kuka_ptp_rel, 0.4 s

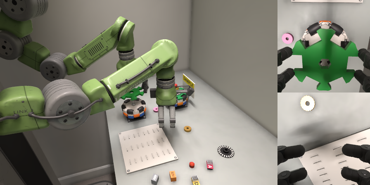R joints -20 -18 78 43 133 129 -97, 474 -56 76, 0 0 -100, -34 -94 0, 48, tips 18 -32 131, 18 32 131, -18 32 131, -18 -32 131. L joints -15 -39 77 80 104 165 119, 385 119 128, 0 1 -100, -100 1 0, 96, tips 18 58 148, 18 -54 147, -18 -54 147, -18 57 146. Torso joints 721. Base. Camera 293 -544 513, 15 85 -51, 97 -24 -10

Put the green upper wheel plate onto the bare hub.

R: PTP_REL {A1 0.01, A2 -0.18, A3 0.10, A4 0.12, A5 -0.01, A6 0.02, A7 -0.02}
R: GRIP(47.8)
L: PTP_REL {A1 -0.80, A2 0.53, A3 -1.70, A4 1.19, A5 0.30, A6 -0.33, A7 1.29}
L: GRIP(81.8)
